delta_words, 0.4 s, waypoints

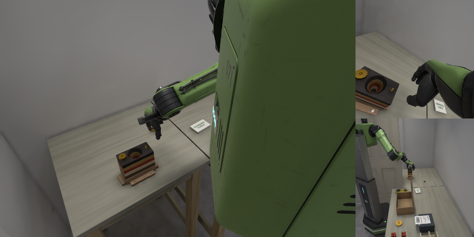R -93 528 591, 0 100 4, -45 -4 89, 40, tips 15 19 124, 24 74 125, 6 75 125, -10 41 66. Base. Camera 686, -1 62 78, 100 2 0

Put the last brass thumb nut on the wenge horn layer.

R left 2 up 1 tipaway 0 open 1t500500500i500500500m500500499r500500499 B500500489
